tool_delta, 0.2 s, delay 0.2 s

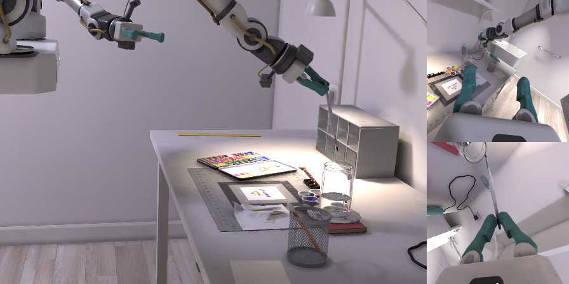R 243 185 1264, 83 56 6, 19 -38 91, 4. L -164 108 1510, 71 7 -70, -70 -9 -71, 72. Camera 505, 1 24 97, 100 -4 0

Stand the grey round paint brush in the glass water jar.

R504498508502499488501 L500500500500500500500
